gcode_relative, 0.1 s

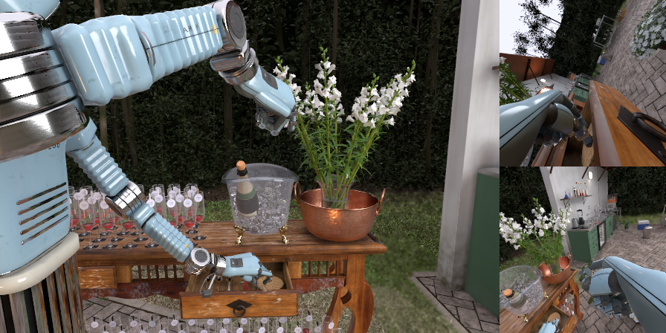R 520 58 1306, -39 61 -69, 91 36 -20, 0, tips 35 119 86, 32 167 127, 6 62 69, -10 58 62, -22 57 57. L 524 395 757, 23 50 -84, -97 1 -25, 1, tips 17 -72 127, 17 -104 128, 6 -75 74, -10 -65 60, -21 -62 54. Camera 487 -602 1342, 1 98 -18, 100 -1 -2

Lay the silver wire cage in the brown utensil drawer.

T2 G91 G1 X0.0 Y0.0 Z0.0 A0.0 B0.0 C0.0 S5.7
T2 M100 (thumb) -0.3 -2.1 -0.3
T2 M100 (middle) 0.0 -1.0 -2.2
T2 M100 (ring) 0.1 0.6 5.3
T2 M100 (little) 1.2 2.6 3.0
